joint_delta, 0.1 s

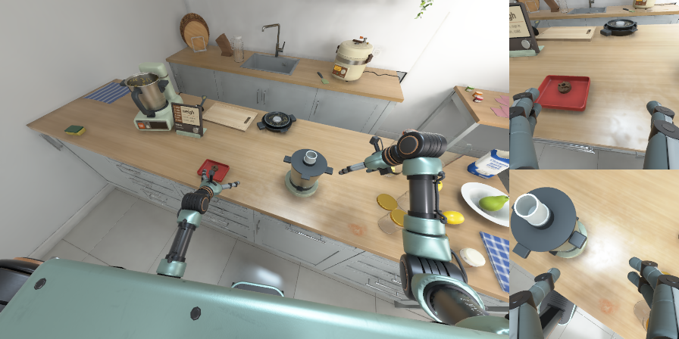R joints 24 25 100 37 -101 78, 580 -323 245, 36 18 -91, 36 -93 -4, 99, tips 0 -59 145, 12 58 147, -12 58 147. L joints -10 2 104 8 -36 76, 561 232 107, 85 -7 -53, -14 -98 -10, 126, tips 0 84 140, 12 -83 141, -12 -83 141. Torso joints 929. Base. Head 8 52. Camera 126 9 764, 61 9 -79, 14 -99 0

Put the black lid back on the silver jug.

R489510505512509503501t500500500i500501500m500501500 L503501496500501501500t500500500i500500500m500500500 B500500500
